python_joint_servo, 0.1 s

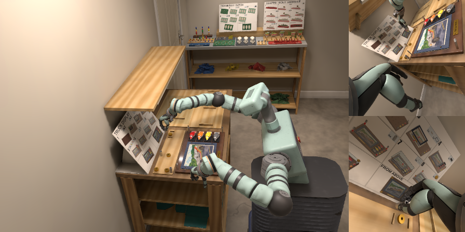R joints 121 39 -73 59 99 -105 99, 742 -101 95, 0 0 -100, 94 -35 0, 5, tips 13 29 105, 20 45 105, 5 49 106. L joints 115 117 -73 119 138 -75 17, 481 337 109, 0 0 -100, -82 57 0, 41, tips 13 -2 104, 12 -76 105, 5 -37 62. Torso joints 86. Base. Camera 303 1298 1085, 22 -82 -53, -98 -20 -10
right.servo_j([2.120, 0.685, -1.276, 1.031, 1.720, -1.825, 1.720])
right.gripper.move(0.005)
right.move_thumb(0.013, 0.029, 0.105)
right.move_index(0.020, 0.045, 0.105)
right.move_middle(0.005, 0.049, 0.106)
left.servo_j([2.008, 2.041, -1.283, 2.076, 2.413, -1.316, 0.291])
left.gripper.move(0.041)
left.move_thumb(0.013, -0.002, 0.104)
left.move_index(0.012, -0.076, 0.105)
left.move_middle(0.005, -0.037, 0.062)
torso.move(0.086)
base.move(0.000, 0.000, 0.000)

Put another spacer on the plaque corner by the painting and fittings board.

right.servo_j([2.123, 0.684, -1.277, 1.035, 1.722, -1.830, 1.727])
right.gripper.move(0.000)
right.move_thumb(0.012, 0.036, 0.103)
right.move_index(0.019, 0.044, 0.104)
right.move_middle(0.005, 0.043, 0.104)
left.servo_j([2.009, 2.048, -1.284, 2.078, 2.417, -1.315, 0.285])
left.gripper.move(0.042)
left.move_index(0.012, -0.075, 0.105)
left.move_middle(0.006, -0.037, 0.062)
base.move(-0.003, -0.001, 0.051)
